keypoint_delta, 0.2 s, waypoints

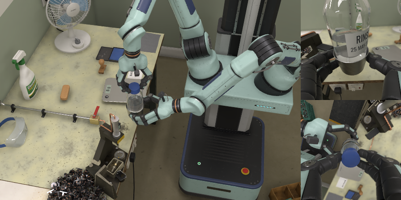R -77 1178 1172, 0 100 0, -98 0 -17, 34, tips 0 -31 176, 15 25 176, -15 26 176. L -70 1329 1173, -92 35 19, 20 -1 98, 65, tips 0 46 176, 15 -44 178, -15 -40 178. Camera 1476, -1 73 68, 100 1 0

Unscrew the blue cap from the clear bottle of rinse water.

R501499500478500513520501488t500531488i500474490m500476492 L501496500498500487502499514t500464489i500531493m500530492
